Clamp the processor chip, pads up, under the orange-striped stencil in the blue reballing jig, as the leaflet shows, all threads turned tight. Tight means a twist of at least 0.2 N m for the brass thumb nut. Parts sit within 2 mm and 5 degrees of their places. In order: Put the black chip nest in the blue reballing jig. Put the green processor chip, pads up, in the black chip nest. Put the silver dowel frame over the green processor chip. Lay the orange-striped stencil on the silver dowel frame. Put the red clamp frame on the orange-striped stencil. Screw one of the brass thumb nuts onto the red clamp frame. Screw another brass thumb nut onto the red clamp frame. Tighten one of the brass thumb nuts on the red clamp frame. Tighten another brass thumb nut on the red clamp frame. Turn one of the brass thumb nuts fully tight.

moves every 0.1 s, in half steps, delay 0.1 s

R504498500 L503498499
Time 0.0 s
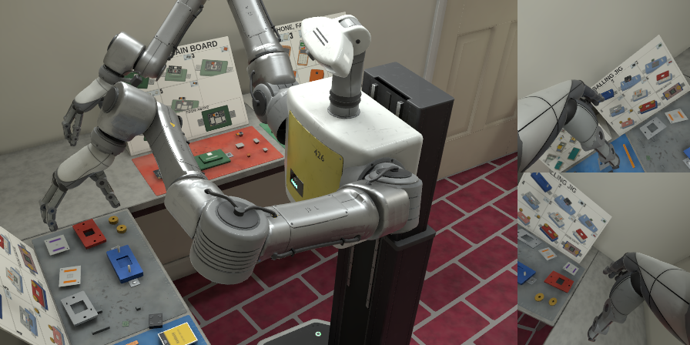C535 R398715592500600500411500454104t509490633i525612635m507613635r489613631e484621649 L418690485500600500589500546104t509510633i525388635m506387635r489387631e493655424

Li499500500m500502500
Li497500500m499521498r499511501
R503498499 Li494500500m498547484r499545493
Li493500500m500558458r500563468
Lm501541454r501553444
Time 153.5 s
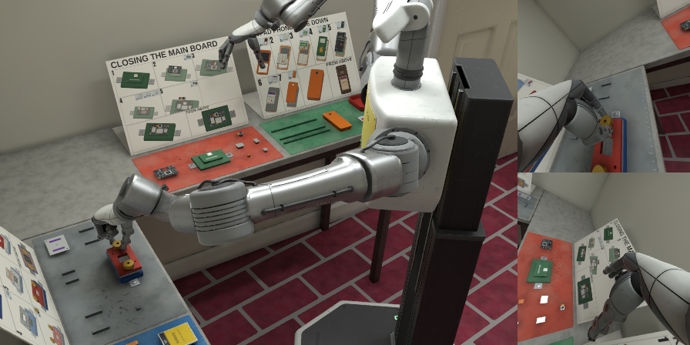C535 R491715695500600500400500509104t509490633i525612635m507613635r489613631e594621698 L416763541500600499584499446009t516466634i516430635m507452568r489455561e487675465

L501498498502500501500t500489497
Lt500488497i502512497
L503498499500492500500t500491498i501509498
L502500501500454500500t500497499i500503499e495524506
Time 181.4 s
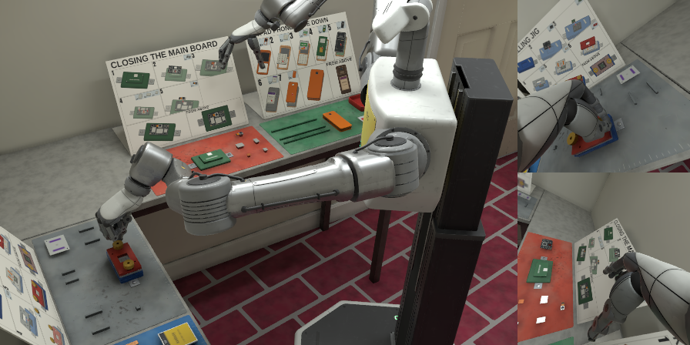C535 R491715695500600500400500509104t509490633i525612635m507613635r489613631e594621697 L414763545499600501582500558000t518457632i519447632m507451567r489453560e479687485

Lt504479489
Li504517490
L503498499t504480489
Li504516491
Lt504481489i504515491
L502498496t504482490i504514492
hold
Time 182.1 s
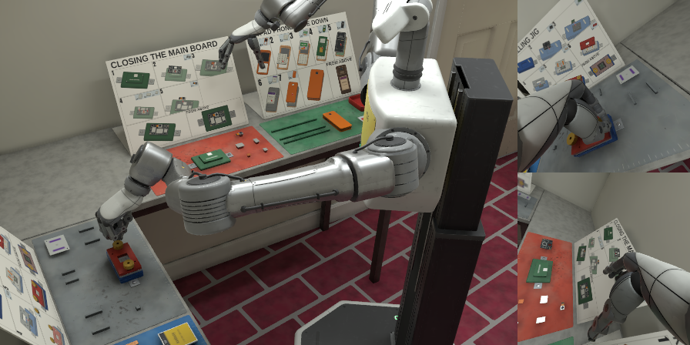C535 R491715696500600500400500509104t509490633i525612635m507613635r489613631e594621697 L414763546499600500582500558000t518457630i519447631m507451567r489453560e479687485

Lt502492495i503503498m500500502r500501502
Lt498513501i500481505m500503505r500501505
Lt495529502i498465506m500501507r500503509
Lt495531503i497465505m500501509r500501507
Lt497520502i498481501r500501506
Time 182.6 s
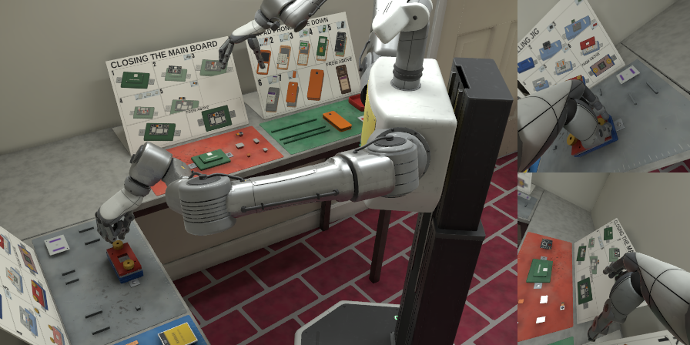C535 R491715696500600500400500509104t509490633i525612635m507613635r489613631e594621697 L414763545499600500582500558011t516468631i519430636m507453572r489455565e479687485

Lt499506501i499496500m500500505r500501503
Lt500499501i499502500
Lt500497500i499503499
hold
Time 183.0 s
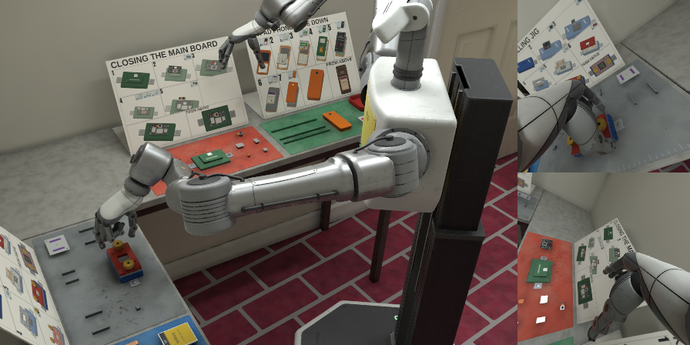C535 R491715696500600500400500509104t509490633i525612635m507613635r489613631e594621697 L414763545499600500582500558039t512487633i517412637m507453580r489457571e479687485

Lt500498500i500502499
Lt500498501
Li500501500
Li500501500
Lt500499500
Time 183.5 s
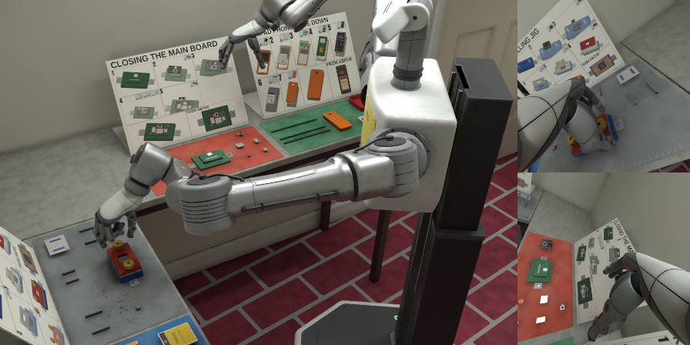C535 R491715696500600500400500509104t509490633i525612635m507613635r489613631e594621697 L414763545499600500582500558033t513483634i516415636m507453580r489457571e479687485

Lt500499500
hold
Lt500499500i500501500
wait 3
L508500482
L514502465498498499500t500499500i500502500
L515502463t501496500i500505500
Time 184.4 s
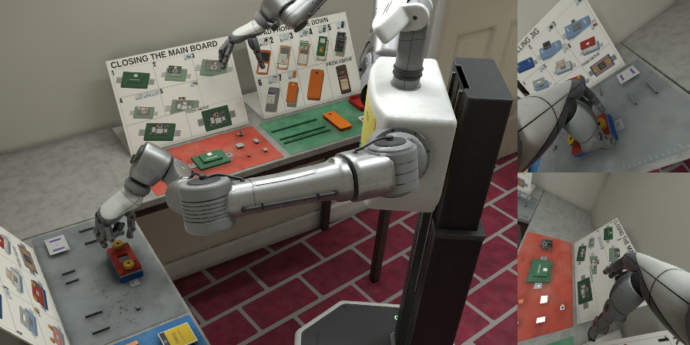C535 R491715696500600500400500509104t509490633i525612635m507613635r489613631e594621697 L415763545499600500582500558032t513482634i516416636m507453580r489457571e480687484

L509500476499498497500i500506500
L506498487t501496500i500506500
Lt501497500
Lt501497500
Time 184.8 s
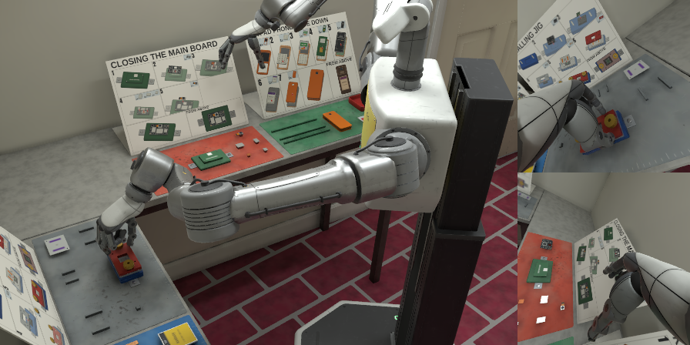C535 R491715696500600500400500509104t509490633i525612635m507613635r489613631e594621697 L416763539501600499581500559024t514478634i516423636m507453580r489457571e481687480

Lt501497500
Lt500497500i500505499
Lt500500501i500501500
L500498504500502500500t500499500i500502500
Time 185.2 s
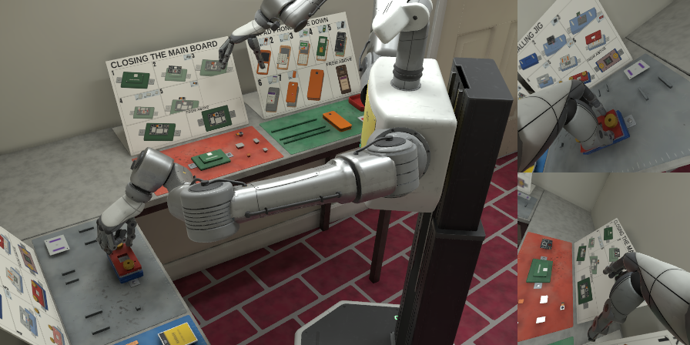C535 R491715696500600500400500509104t509490633i525612635m507613635r489613631e594621697 L417763539501600499581500559019t514475634i516426635m507453580r489457571e481687480

L496498514501504503500i500498500
L497498516t501496500i500503500
Lt501495500i500505500
hold
